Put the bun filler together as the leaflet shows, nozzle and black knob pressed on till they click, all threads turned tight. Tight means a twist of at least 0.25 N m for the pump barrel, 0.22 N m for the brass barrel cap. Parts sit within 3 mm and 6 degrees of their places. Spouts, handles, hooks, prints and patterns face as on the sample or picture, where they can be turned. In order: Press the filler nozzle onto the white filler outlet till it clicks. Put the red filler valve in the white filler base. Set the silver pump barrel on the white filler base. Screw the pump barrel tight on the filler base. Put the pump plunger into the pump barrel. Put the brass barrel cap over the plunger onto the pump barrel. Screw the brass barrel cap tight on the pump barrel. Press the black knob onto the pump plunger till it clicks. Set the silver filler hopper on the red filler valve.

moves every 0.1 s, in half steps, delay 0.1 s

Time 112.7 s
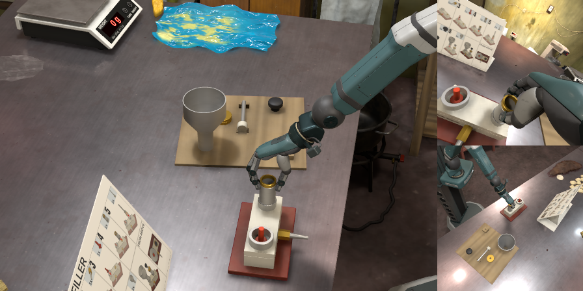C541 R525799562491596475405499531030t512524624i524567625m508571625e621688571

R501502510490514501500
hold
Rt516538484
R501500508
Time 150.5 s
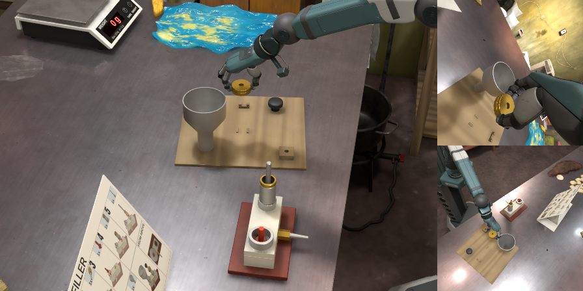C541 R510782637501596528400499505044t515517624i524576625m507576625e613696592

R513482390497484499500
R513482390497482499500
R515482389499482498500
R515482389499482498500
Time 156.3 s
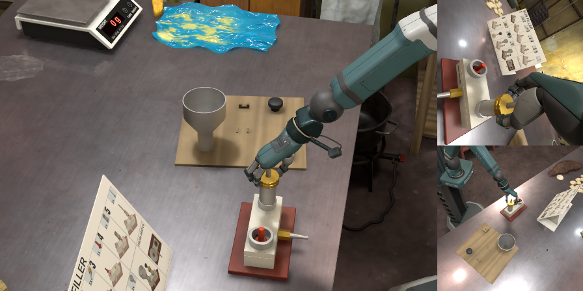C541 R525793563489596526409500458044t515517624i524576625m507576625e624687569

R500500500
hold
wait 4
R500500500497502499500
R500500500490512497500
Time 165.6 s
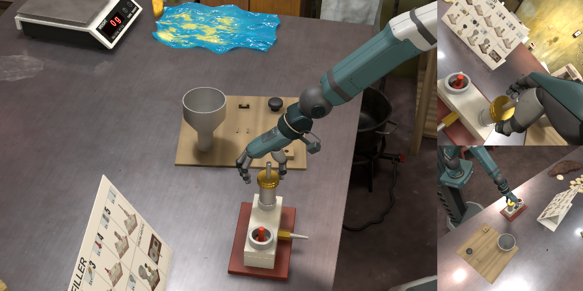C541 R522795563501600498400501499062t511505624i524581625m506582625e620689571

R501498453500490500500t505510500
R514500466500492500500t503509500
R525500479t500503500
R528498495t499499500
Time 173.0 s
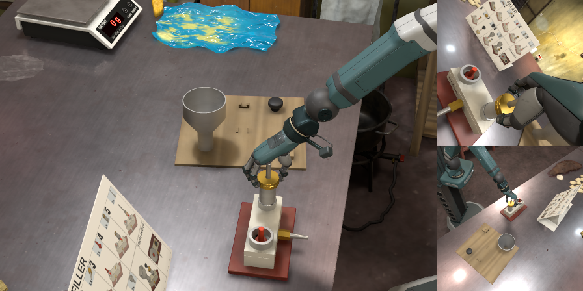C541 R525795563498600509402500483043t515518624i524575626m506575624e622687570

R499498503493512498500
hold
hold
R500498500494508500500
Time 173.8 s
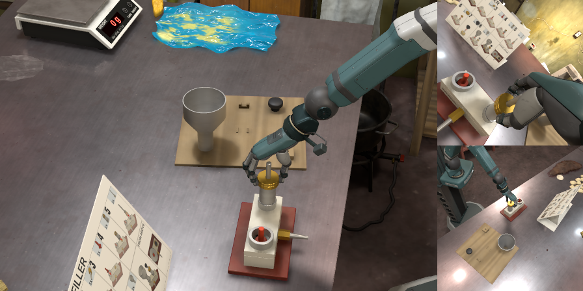C541 R525795563500600496400500503043t516518624i524575626m506575624e622687571

R501500502485520501500
R501500502485520501500
R501498502486520503500
R500498500490512501500
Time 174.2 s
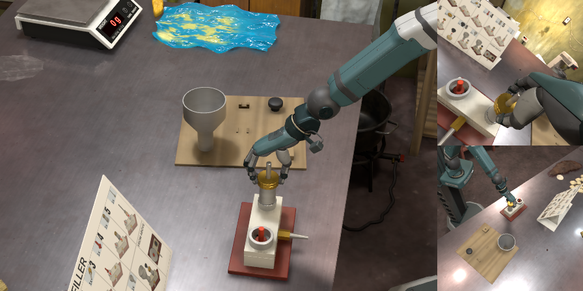C541 R525795564498599487401500515043t516517624i524575626m506574624e623687571

Ri497478494m499483496
hold
hold
R500500500494508502500
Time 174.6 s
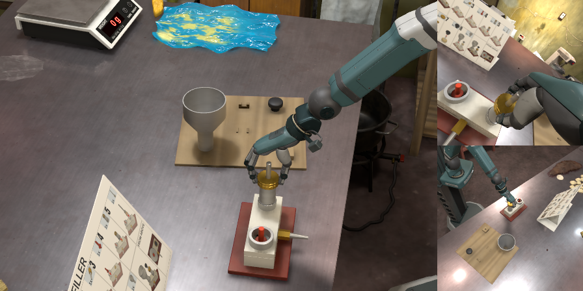C541 R525795563497599484402500519042t516517624i524575626m505574624e623687571

R501500502488516502500
R501500502484520503500
R501500502485520505500
R501500502483520506500
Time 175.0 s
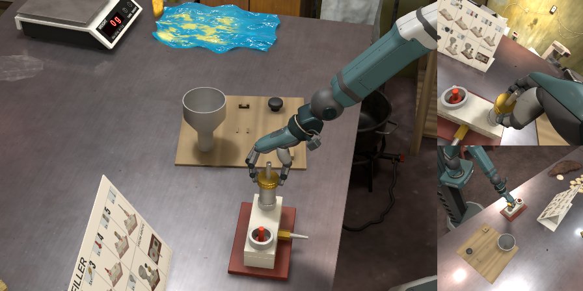C541 R525795564493597477405500530042t516517624i524575626m505574624e623687571

R503500501483520506500
R503500501483520506500
R502500499485518505500
R500500500491510503500
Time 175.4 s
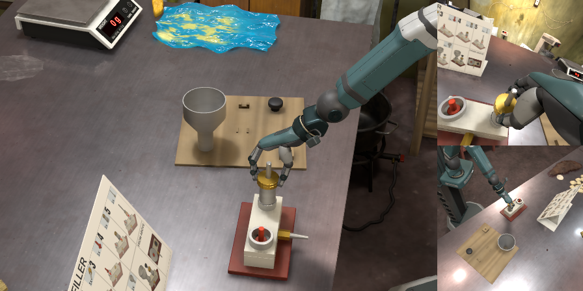C541 R525795564485593467410500543042t516517624i524575626m505574624e624686572

R499500498496504501500
hold
R499498498
R499498498498502501500
R500500500493506504500
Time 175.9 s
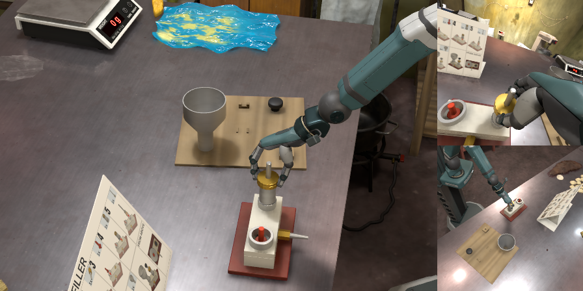C541 R525795564483592466411500546042t516517625i524575626m505574624e624686572

R502500499487512506500t503541486m501484496
R502500499485516507500
R502500499484516508500
R502502499484514510500
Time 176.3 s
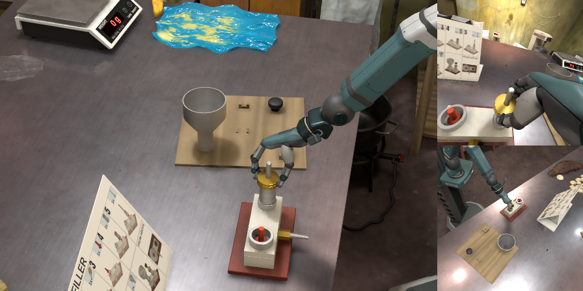C541 R525795564476589461415500552042t515517625i524575626m506574624e625686572

R502502499486514509500
R502500499491508505500
hold
R499500498498502501500
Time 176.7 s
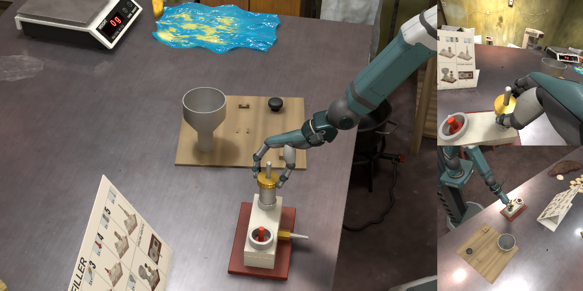C541 R525795564468584456420501560042t514517624i524574626m506574625e625686572

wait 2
Rt503532491i498484496m500487497
Rt501511498i499495499m500495499
Rt500499500i500501500m500501500
Rt500497500i500503500m500503500
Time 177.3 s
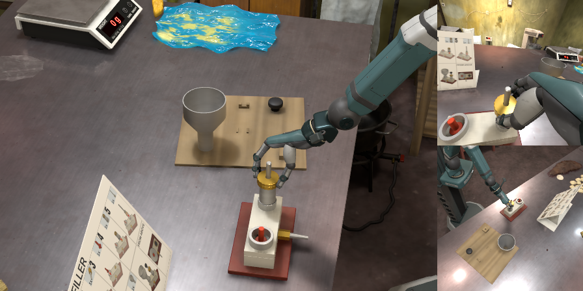C541 R525795564467583455420501560044t514516624i525575626m506574625e625686572

Rt500496500i500505500m500505500
Rt501493500i499509500m500510501
Rt501495500i499506500m500508501
Rt501499500i499502500m501502501
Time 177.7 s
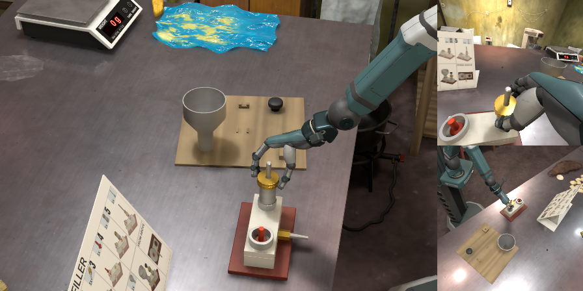C541 R525795564467583455420501560057t514510625i524582626m506582625e625686572

R497500497502498499500
R483500482505490496500t500503500
R469498466510482492500
R473498458514478491500
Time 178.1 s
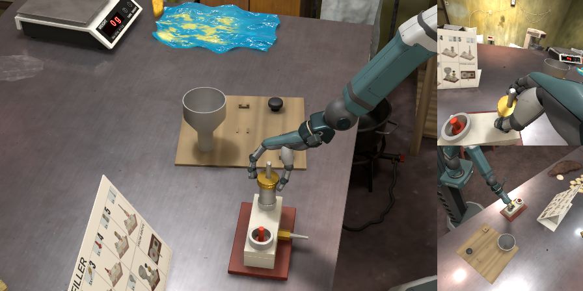C541 R523795561471585456417501556057t515511624i524582626m507582626e624687572

R488498464515478493500
R509496476515480493500
R525498492515484493500
R529498511513488494500
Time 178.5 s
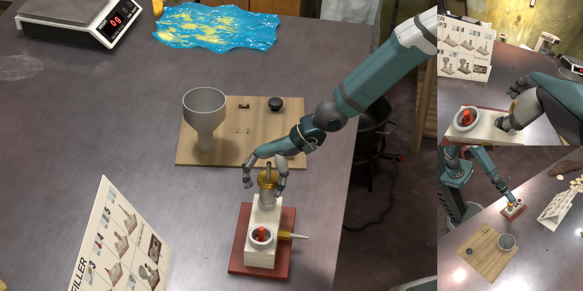C541 R522795555482591462410500543056t515512625i524582626m507582626e622688570

R528500526513490494500
R524500540513492494500
R523500549513494494500m499495499
R522500552513496494500m498491498
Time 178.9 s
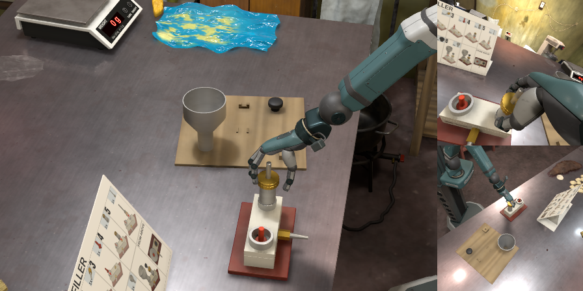C541 R527795562489595472407500536061t515512625i526586626m508589626e626686571

R515500552513496494500i498495500m498490498
R498500543513494496500i498492500m499494499
R479500530513490496500i499492499m499500500
R468500513513486496500i500498500m500502501
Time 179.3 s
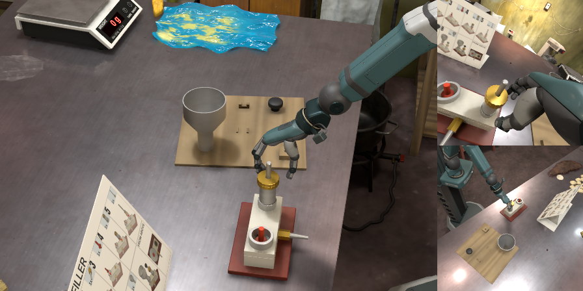C541 R528795571493598479405500532054t515512624i524582626m506579625e626685573

R466500494511482496500i500501500
R473500475512480498500
R480500460512476498500
R487498449512474498500
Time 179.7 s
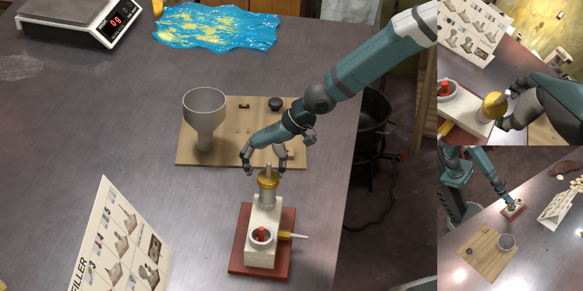C541 R522795569498599487402501518055t512511624i524581625m506581626e621688573

R491498442511474501500t506502500
R497500442511474501500t508506501
R502498449511474501500t509510501
R515500463511476501500t505509500
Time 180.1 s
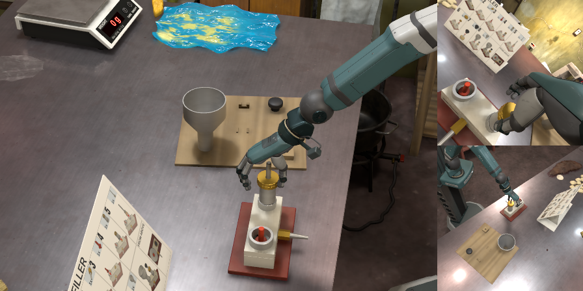C541 R521795558501600496400501498058t515509624i524582625m506581626e620689569

R528498476511478502500t500502500
R533498493511482502500t498499500
R531500511511486501500
R520502527511490501500
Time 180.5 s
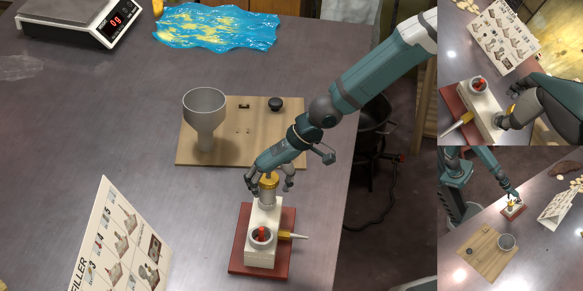C541 R527795555499600505401500483054t516513625i524582625m506581626e623687568

R507500540511492502500
R497500547511494502500
R491500556511494502500m499496499
R487502555513494502500m499493499
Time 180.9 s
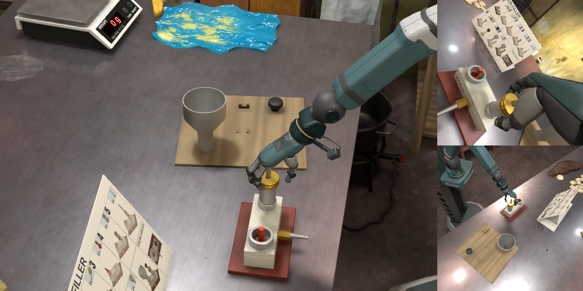C541 R528795562497599513403500477059t516512625i524584626m507588626e625686570

R482502548511494502500m499492499
R477502531511490502500i499493500m500498500
R472500512512486504500
R485500488512480504500i500499500m500502500
